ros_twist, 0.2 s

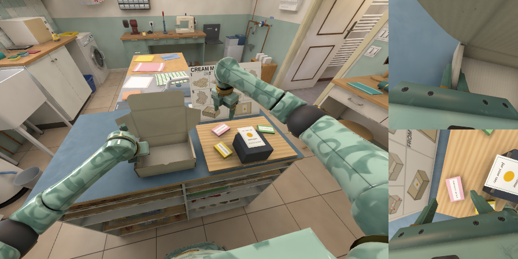R 593 -249 136, 8 -16 -98, -88 -47 0, 79. L 516 152 34, 50 1 -87, 0 -100 -2, 9. Base. Head -12 46. Camera 143 -16 524, 68 -14 -72, -20 -98 0

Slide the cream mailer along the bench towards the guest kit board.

right_twist: {linear: {x: -0.009, y: 0.005, z: -0.146}, angular: {x: 0.00, y: 0.00, z: 0.00}}
right_gripper: {position: 0.079}
left_twist: {linear: {x: -0.002, y: 0.000, z: -0.014}, angular: {x: 0.00, y: 0.00, z: 0.00}}
left_gripper: {position: 0.008}
cmd_vel: {linear: {x: 0.000, y: 0.000}, angular: {z: 0.00}}
head: {pan: 0.00, tilt: 0.00}
